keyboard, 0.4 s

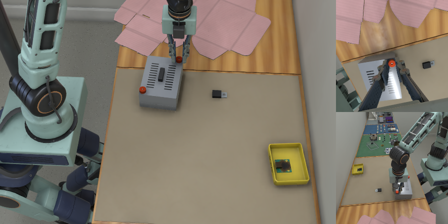R 24 1083 951, 0 100 0, 100 0 -6, 19. Base. Camera 1176, -1 82 57, 100 1 0

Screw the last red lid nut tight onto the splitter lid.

> e45 x18
